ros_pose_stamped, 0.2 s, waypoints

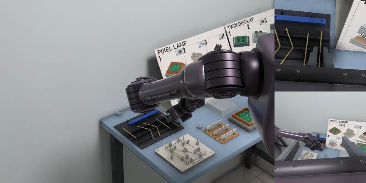R 429 -11 463, 49 79 -37, 85 -53 -2, 110. L 582 276 25, 49 35 -80, 58 -81 0, 13. Base. Camera -803 468 991, 86 -3 -51, -4 -100 0
right_pose: {position: {x: 0.4292, y: -0.0106, z: 0.4630}, orientation: {x: -0.726, y: -0.397, z: -0.488, w: 0.278}}
right_gripper: {position: 0.1100}
left_pose: {position: {x: 0.5822, y: 0.2760, z: 0.0255}, orientation: {x: -0.902, y: -0.291, z: -0.304, w: 0.099}}
left_gripper: {position: 0.0129}
base: {forward: 0.0000, left: 0.0000, turn_left: 0.000}

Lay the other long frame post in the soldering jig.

left_pose: {position: {x: 0.5826, y: 0.2768, z: 0.0254}, orientation: {x: -0.903, y: -0.287, z: -0.304, w: 0.098}}
left_gripper: {position: 0.0000}
base: {forward: 0.0001, left: -0.0002, turn_left: 0.000}
